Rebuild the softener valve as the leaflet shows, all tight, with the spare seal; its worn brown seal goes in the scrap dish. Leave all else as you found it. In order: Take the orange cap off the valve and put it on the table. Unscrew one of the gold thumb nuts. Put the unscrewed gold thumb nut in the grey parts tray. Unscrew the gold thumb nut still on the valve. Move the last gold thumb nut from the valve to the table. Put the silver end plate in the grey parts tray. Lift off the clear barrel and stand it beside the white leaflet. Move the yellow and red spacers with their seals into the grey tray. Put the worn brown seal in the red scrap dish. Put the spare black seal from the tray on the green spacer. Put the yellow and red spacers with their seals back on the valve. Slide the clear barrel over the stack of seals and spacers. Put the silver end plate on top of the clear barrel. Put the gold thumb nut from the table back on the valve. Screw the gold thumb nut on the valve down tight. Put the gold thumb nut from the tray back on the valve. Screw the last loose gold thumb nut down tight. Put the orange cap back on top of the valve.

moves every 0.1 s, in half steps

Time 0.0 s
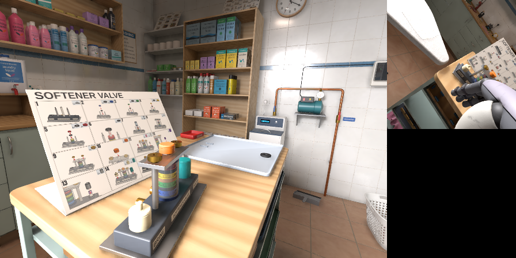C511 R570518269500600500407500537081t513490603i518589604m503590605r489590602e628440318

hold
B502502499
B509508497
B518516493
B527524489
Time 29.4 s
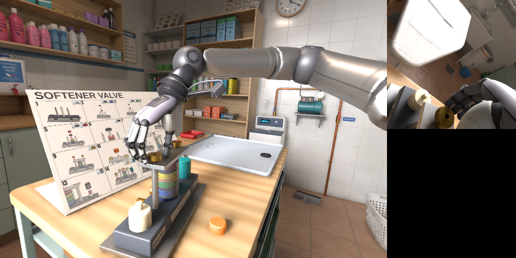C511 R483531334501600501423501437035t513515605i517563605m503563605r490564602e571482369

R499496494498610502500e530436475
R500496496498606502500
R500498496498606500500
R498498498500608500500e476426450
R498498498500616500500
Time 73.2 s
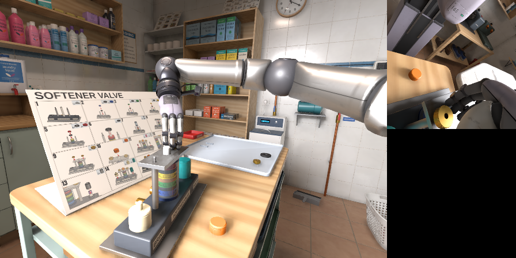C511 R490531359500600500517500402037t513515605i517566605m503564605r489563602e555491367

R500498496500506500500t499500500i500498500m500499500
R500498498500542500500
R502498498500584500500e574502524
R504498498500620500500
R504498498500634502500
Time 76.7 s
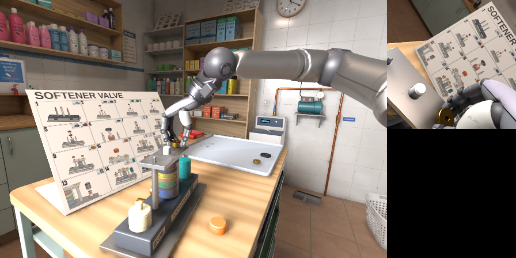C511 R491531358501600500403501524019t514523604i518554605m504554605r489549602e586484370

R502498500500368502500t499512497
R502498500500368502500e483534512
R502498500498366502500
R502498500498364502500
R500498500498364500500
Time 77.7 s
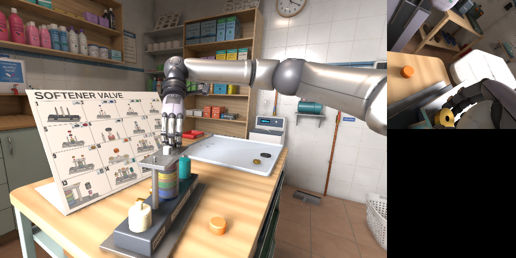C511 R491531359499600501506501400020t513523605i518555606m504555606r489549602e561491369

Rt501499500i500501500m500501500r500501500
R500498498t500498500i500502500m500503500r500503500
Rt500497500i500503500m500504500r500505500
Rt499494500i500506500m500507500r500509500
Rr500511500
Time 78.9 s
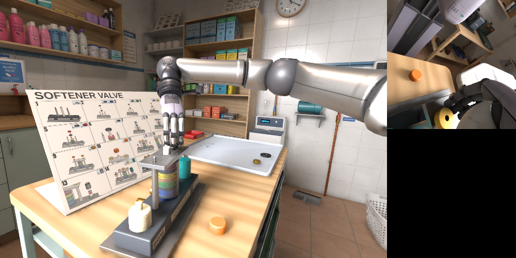C511 R491531359500600500515500401035t513515605i518563606m503563606r489564602e556491367

R502498498500600500500
R504498498500628502500
R504498496500638502500
R501498494500642502500e615500510
R499498494498640502500
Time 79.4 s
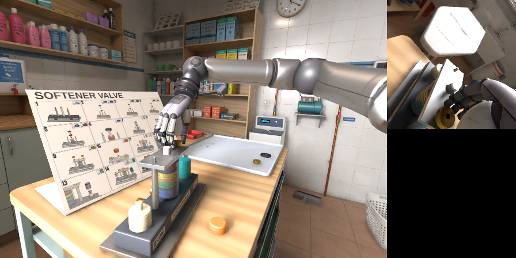C511 R491531359501600502437502422035t513515605i518563606m504563606r489564602e576489371

R497496494498634502500
R498496496498628504500e560492495
R498496496498622502500
R498498496498620502500
R498498496500622502500
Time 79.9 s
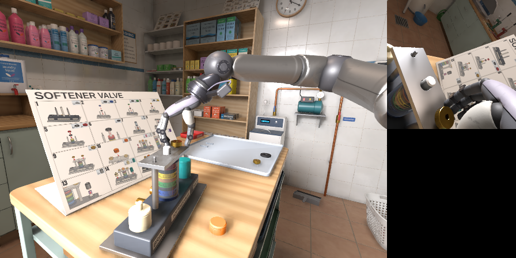C511 R491531359501600500400501502035t513515605i518563606m504563606r489564602e588487370

R498498498500628502500
R498496498502634502500e436444482
R496496500502638502500
R496498500502642502500
R496498500502642502500t500506500i500494500m500494500r500495500
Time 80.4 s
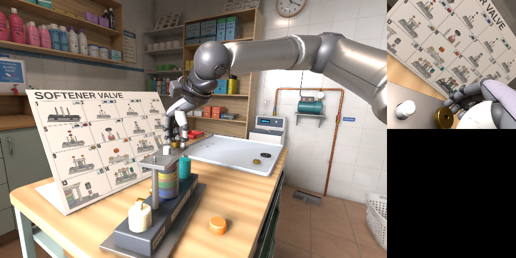C511 R491531359501600499443501582035t513515605i518563606m504563606r489564602e575475366

R498498500502644502500e383458452
R500498498502626500500t500506500i500493500m500494500
R500498496502584500500t500501500i500493500m500494500r500495500
Rt500500499i500493500m500494500
Rt500499500i500498500m500494500r500496500
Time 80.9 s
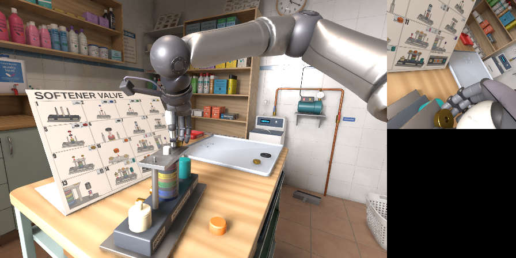C511 R491531359500600500516500599022t512520605i518554606m504555606r489557602e557469358

Rt500504500i499496499m500499499r500492500
Rt501510498i499494498m500498498r500492500
R501498494500498500500t501516496i499491497m500497498
R502498496500466500500t501515496i499490497m500496498
R502498496500424500500m500495498e561514529
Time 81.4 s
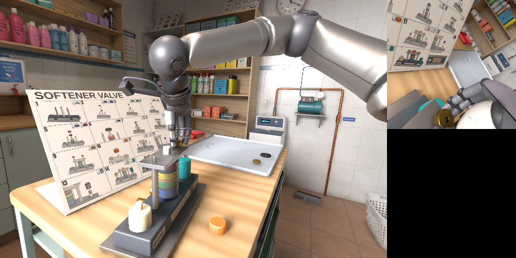C511 R491531359500600500513500599019t513522604i518554606m503555605r489548602e558469358

R502498496500388500500
R502498496500370500500
R504498496500364500500i500489496
R504498496500364500500e608566541
R504498496500364500500
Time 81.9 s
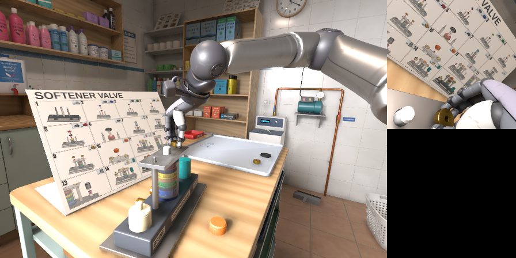C511 R491531359501600500433501574019t514523604i518554606m503554605r489548602e578476367

R504498498500364500500t498512497
R504498498500366502500
R502498498500368502500
R502498500500368502500
R502498500500366502500e473530510
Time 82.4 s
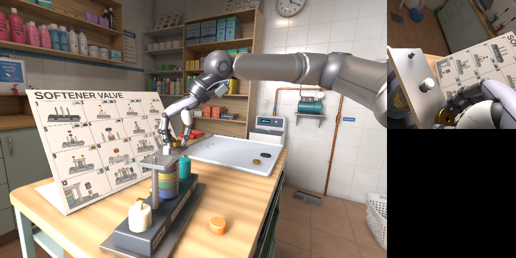C511 R491531358501600500400501498019t513523604i518554606m503555605r489548602e587487370

R502498502498364502500
R502498502498364502500
R502498500498364500500
R500498500498364500500
R500498500498362500500e382506484
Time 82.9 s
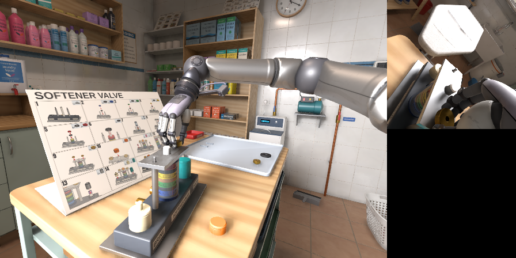C511 R491531359500600502452502412019t513523604i518554606m503555605r489548602e573489371

R500496500498364500500t498510497i499490497
R500496500498394500500t499505499i500495499m500498499
R500496498498436498500t500499500i500501500m500501500
Rt500498500i500502500m500502500r500502500
R500498498t500497500i500503500m500503500r500504500
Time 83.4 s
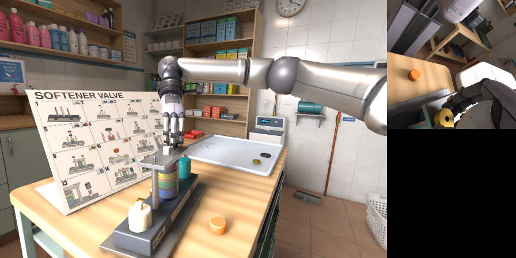C511 R491531359500600500516500401022t513522604i518556606m503557606r489548602e556490367

R500498498500498500500t500496500i500503500m500504500r500505500
Rt500494500i500507500m500506500r500510500
Rt500496500r500511500
Rt500497500i500504499r500510500
hold
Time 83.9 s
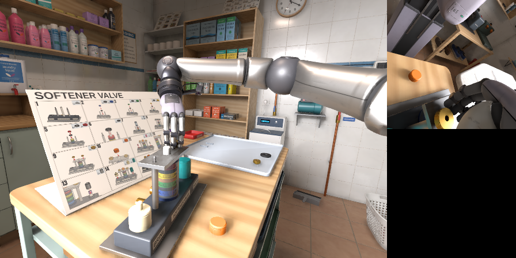C511 R491531359500600500517500401034t513516604i518563606m503563606r489561602e556490367

R500498496500502500500
R500498496500532500500
R502498496502576500500
R502498498502614500500
R504498498500634500500e619502524
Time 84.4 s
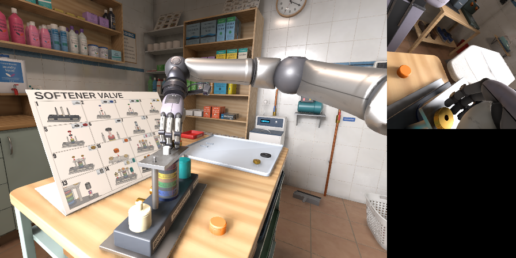C511 R491531359500600501484501401035t513516604i518564605m503563606r489563602e564489369

R502498496498640502500
R500498496498642502500
R497498494498638502500
R497496494498632502500e572494496
R497496494498626504500
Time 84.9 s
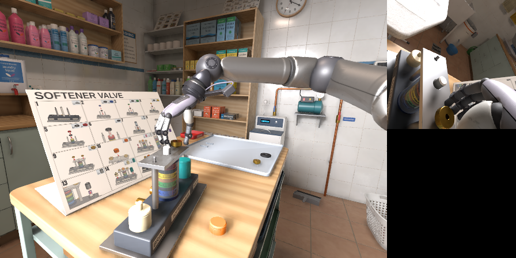C511 R491531359501600501409502459035t513516604i518564605m503563606r489563602e585488371

R500496496500620504500
R498498496500620502500
R498498496500622502500
R498498498500630502500e452444482
R498496500500636502500
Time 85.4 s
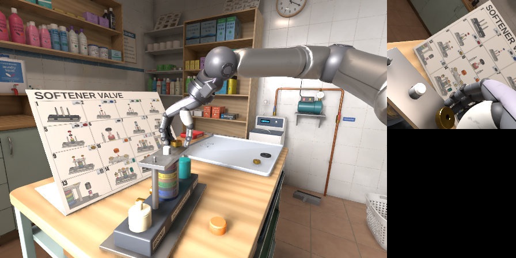C511 R491531358501600500410501543035t513516604i518564605m503563606r489563602e585481368

R496496500502640502500
R496496500502642502500t500502500i500499500m501498499r500499500e390438459
R498498500502644500500t500505500i500496500m501494499r500495500
R500498498502642500500m500495500
R500498496502610500500t500505500i500496500m500496500r500495500
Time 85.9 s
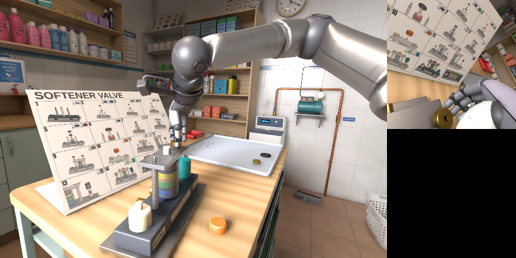C511 R491531359500600499488501599028t513519604i518561605m504559605r489560602e564469360

R500498496502566500500t500504500i500496500m500496500r500495500e448494476
Rt500504500i500496500m500495500r500495500
Rt500504500i500496500r500495500
Rt500499500i500496500m500495500r500495500
Ri500496500m500501500r500495500
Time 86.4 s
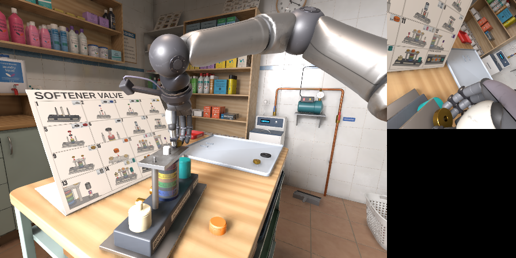C511 R491530359500600500517500599021t513521605i518556605m503554605r489552602e557468357

Rt500506499i499499500m500499500r500498500
R500500496500498500500t501513497i499497499m500498499
R500500496500470500500t501517495i499494498m500496498
R500500498500428500500t501515496m500496498
R500500498500390500500t501514496i500491497m500494498r500499500e588522540
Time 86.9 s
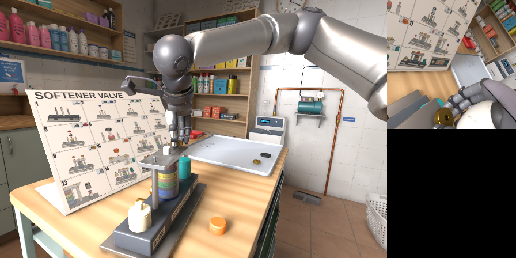C511 R491531359500600500503500600019t513524604i517556605m503554605r489550602e560468359

R500498498500372500500
R500498498500366500500m501495499
R500498498500364500500i500492498
R500498496500364500500e596572536
R500500496500364502500
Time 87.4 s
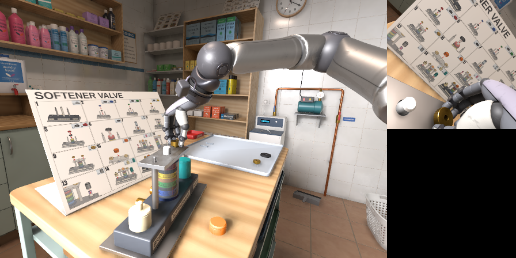C511 R491531359501600500421501561019t513524604i518556605m504554606r489549602e581478367

R500500496500366502500
R500500498500368502500
R500500498500370502500
R500500498500368500500
R502500498500366500500
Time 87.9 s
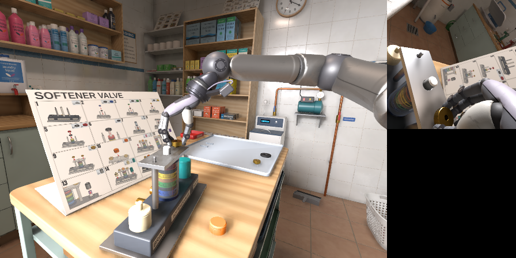C511 R491531359501600500404501473019t513524604i518556605m504554606r489549602e586487370

R500500498500364500500e426516506
R502500496498362500500
R502500496498362500500
R502500496498362500500
R502500498500362500500t500512497
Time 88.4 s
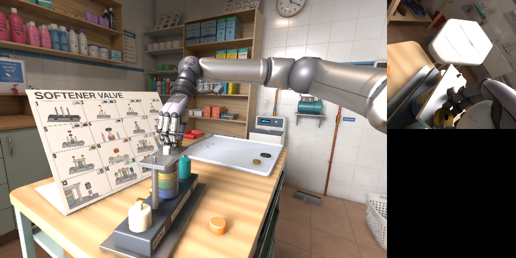C511 R491531359499600501468500405019t513524604i518556605m504554606r489549602e569489370

R502500496500388498500t500506499i500496499m500497499
R502500496500430498500t500499500i500501500m500501500
Rt500499500i500502500m500502500r500502500
Rt500498500i500503500m500503500r500504500
R502498498t500497500i500504500m500504500r500505500
